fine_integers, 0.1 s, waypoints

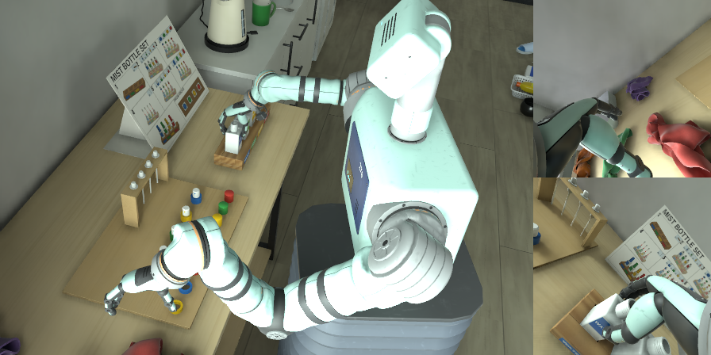R 308 -562 902, 0 0 -100, 96 -28 0, 41, tips 12 11 105, 20 65 106, 5 65 105. L 455 214 1104, 0 0 -100, -100 0 0, 81, tips 13 10 103, 18 -89 104, 3 -89 105. Base. Camera 318 801 1926, -7 -75 -66, -100 2 7
30814,-56215,90159,-25148,-18804,29,4065,1236,1140,10451,1977,6473,10562,527,6458,10545,45457,21386,110354,22212,-22211,-58,8060,1277,1030,10332,1780,-8899,10427,346,-8948,10526,0,0,0

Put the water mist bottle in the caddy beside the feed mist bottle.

30983,-55393,94314,-25221,-18761,21,5124,1234,613,10454,1980,7120,10563,528,7113,10547,45430,21403,110365,22212,-22211,-31,8060,1277,1030,10332,1780,-8900,10427,346,-8948,10526,32,50,1
